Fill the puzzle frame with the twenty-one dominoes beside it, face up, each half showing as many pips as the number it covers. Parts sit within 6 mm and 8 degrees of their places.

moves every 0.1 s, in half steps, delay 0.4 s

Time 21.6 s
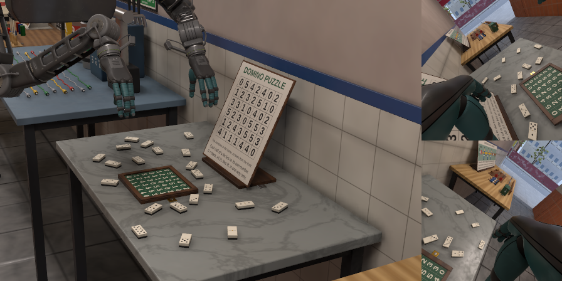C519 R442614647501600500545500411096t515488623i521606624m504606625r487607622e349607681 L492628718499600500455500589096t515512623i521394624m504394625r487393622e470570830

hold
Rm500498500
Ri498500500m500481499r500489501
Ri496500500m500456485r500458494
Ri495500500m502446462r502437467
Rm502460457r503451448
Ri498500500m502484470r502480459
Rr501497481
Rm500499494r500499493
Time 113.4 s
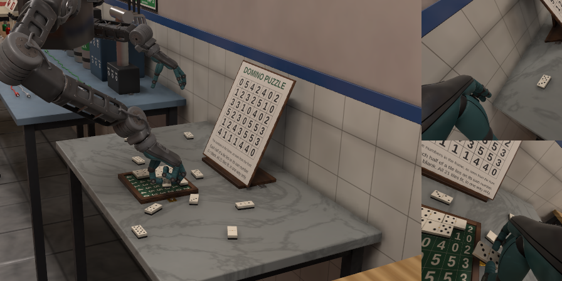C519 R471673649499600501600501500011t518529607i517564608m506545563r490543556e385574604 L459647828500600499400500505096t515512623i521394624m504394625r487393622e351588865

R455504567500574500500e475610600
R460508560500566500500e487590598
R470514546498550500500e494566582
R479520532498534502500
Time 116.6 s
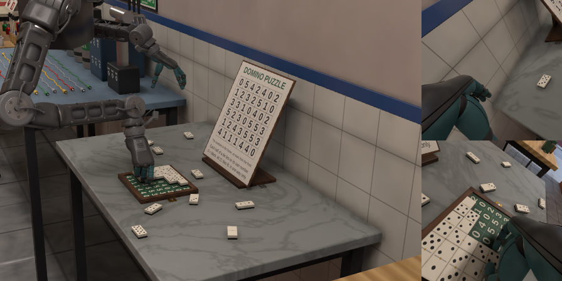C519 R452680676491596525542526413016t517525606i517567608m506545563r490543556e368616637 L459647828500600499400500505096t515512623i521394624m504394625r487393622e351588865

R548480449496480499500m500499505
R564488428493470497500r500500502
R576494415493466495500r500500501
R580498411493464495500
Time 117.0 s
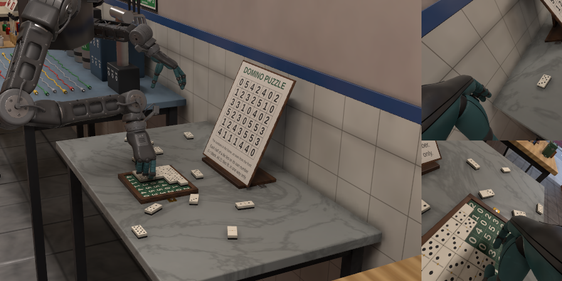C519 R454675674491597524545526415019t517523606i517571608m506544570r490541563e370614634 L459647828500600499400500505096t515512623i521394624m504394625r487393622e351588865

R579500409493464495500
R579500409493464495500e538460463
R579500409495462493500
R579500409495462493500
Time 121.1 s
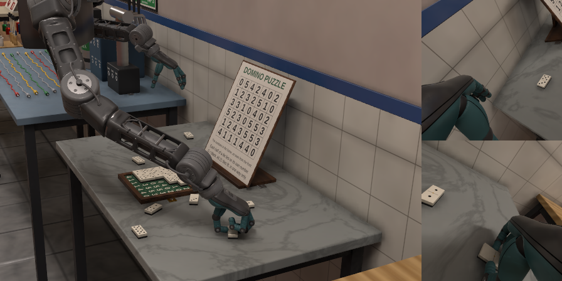C519 R519684598500600501600500500010t517528606i518564608m506543571r490541563e418601626 L459647828500600499400500505096t515512623i521394624m504394625r487393622e351588865

R448474572500528500500m500500497r500501497e417494470
R435486593502536500500e415516493
R429494602502540500500e418528509
R427496602500542498500m500501498r500501499
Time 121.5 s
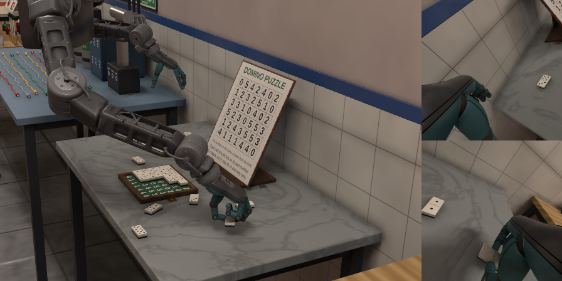C519 R516676601499600499600501494010t517528607i517564608m507543567r490541559e410598620 L459647828500600499400500506096t515512623i521394624m504394625r487393622e351588865

R427498601500544498500
R427498601500544500500
R427500601500542500500
R429500600500542500500
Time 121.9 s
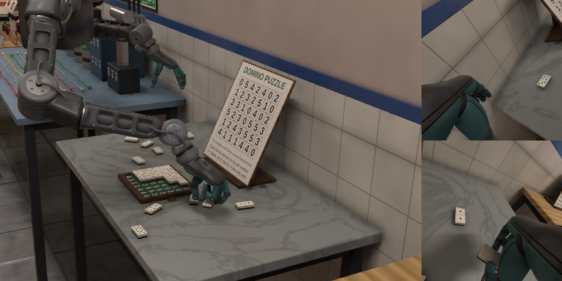C519 R501673621499600500594500467010t518528607i517564608m507543565r490542557e392600617 L459647828500600499400500506096t515512623i521394624m504394625r487393622e351588865

R427502601500542500500
R427502602500542500500e470548572
R428506598500540502500e476542571
R437510589500536502500
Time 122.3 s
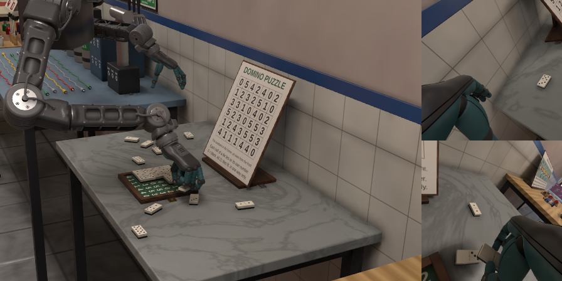C519 R485673643501600500579499439011t518528607i517564608m507544563r490542556e380610626 L459647828500600499400500505096t515512623i521394624m504394625r487393622e351588865

R450516572500528502500
R464518551500520502500
R481516528500512500500
R492508512
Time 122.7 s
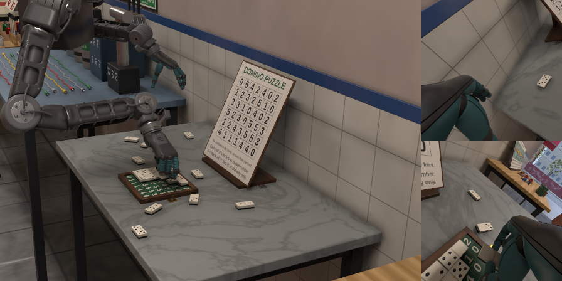C519 R469673664501600500557499418011t518528607i517564608m507544563r490542556e372620642 L459647828500600499400500505096t515512623i521394624m504394625r487393622e351588865

R498502502500500502500
hold
hold
R499508496505498503500
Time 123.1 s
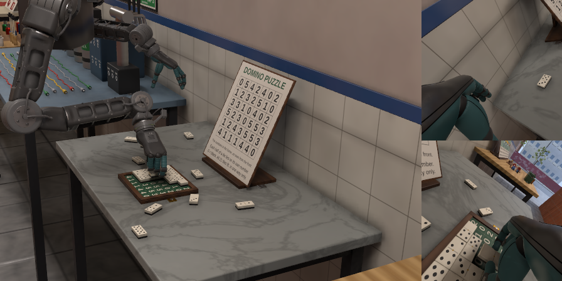C519 R463676673501600500545500411011t518528607i517564608m507544563r490542556e369624652 L459647828500600499400500505096t515512623i521394624m504394625r487393622e351588865

R497514494507496505500
R497516496505496503500
R500514500
R501510508
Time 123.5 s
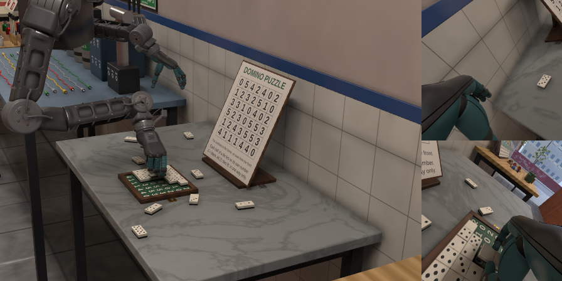C519 R463677673500600500545501411011t518528607i517564608m507544563r490542556e369625653 L459647828500600499400500505096t515512623i521394624m504394625r487393622e351588865

R504506513502500502500
R503506506516500507500
R503506495529500515500
R501504496527500513500e506496489
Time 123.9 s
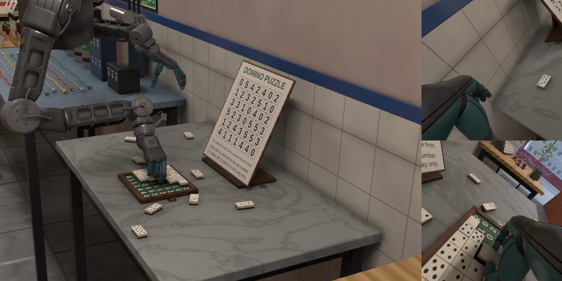C519 R462680673498600503547504412011t518528607i517564608m507544563r490542556e369624652 L459647828500600499400500505096t515512623i521394624m504394625r487393622e351588865

R502502498518500509500
hold
hold
hold
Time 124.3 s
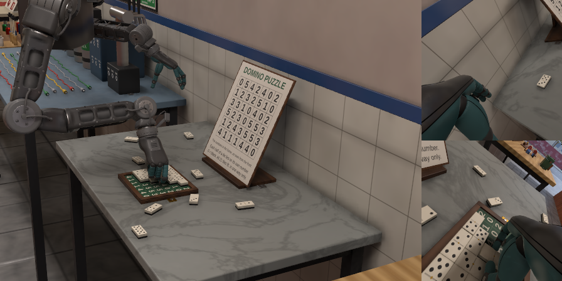C519 R463681674491598517546520413010t518529606i517564608m507544563r490542556e370625652 L459647828500600499400500505096t515512623i521394624m504394625r487393622e351588865

Rt500502499i501496498
R500498500t500500499i500499500
R500496500t500498500i500502500
R500496500t499495501i499504500
R500490500t499494502i499506499m500499503r500499502
R500482500t499497500m500500506r500499505
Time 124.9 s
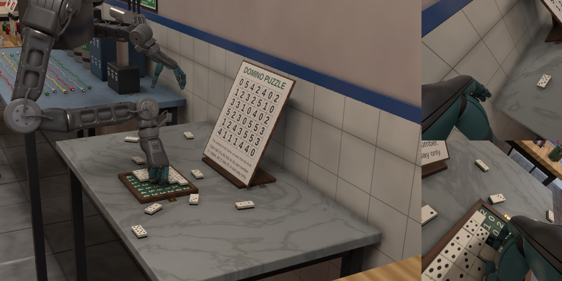C519 R463681674488597522546525415011t518529606i517564608m507544563r490542556e371624651 L459647828500600499400500505096t515512623i521394624m504394625r487393622e351588865

R499476506500496500500i500502499m500500506r500498506
R499474518500488500500m500500506r500499506
R497476539498476498500m500500505r500499504
R497480563495462497500r500500503
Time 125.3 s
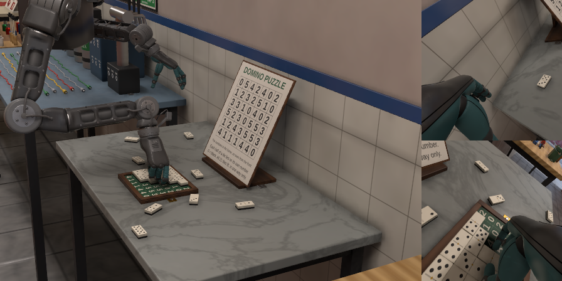C519 R463680674488597522546525415017t517524607i517569608m507544564r490542557e371624651 L459647828500600499400500505096t515512623i521394624m504394625r487393622e351588865

R495488586493446493500m500500502
R494494601492436491500e522500488
R491500607494434491500e527502491
R491500609496432491500e528502497
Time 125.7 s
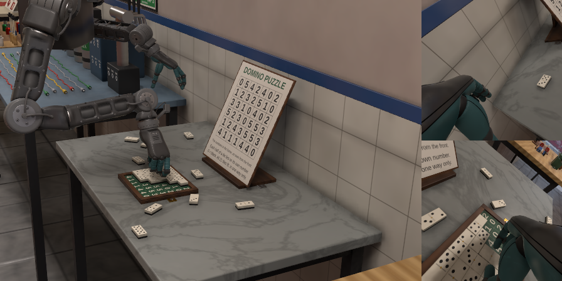C519 R462675679487597520554524419019t516523607i517571607m507544572r490540564e371624650 L459647828500600499400500505096t515512623i521394624m504394625r487393622e351588865

R491500609498432490500
R491500607498432490500
R490502605500432490500
R490504605502434489500
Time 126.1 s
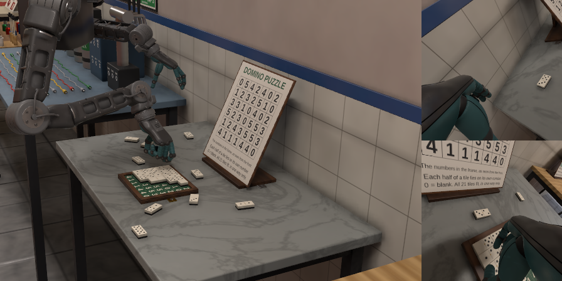C519 R461673699486599508585516450019t516523607i517571607m507543574r490540566e375624648 L459647828500600499400500505096t515512623i521394624m504394625r487393622e351588865

R491508597504440491500e540504507
R492514583505446493500e540502505
R496520560505460495500e529502505
R497524541503474495500e519502507
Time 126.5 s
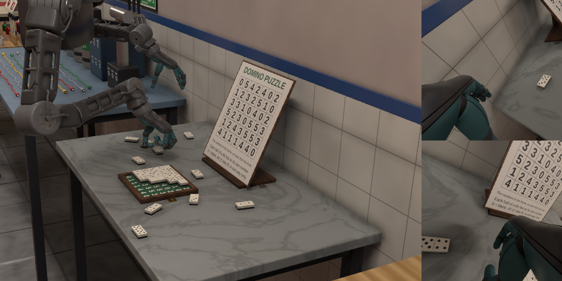C519 R460673722492600499600508499019t516523607i517571607m507543574r490540566e382625650 L459647828500600499400500505096t515512623i521394624m504394625r487393622e351588865

R498524521502488498500
R499520506
R500512500
hold
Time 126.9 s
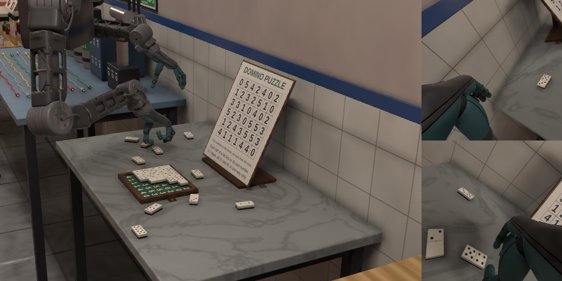C519 R459676740499600499593501538019t516523607i517571607m507543574r490540566e390626652 L459647828500600499400500505096t515512623i521394624m504394625r487393622e351588865

hold
R499508504
R497516509
R497520509
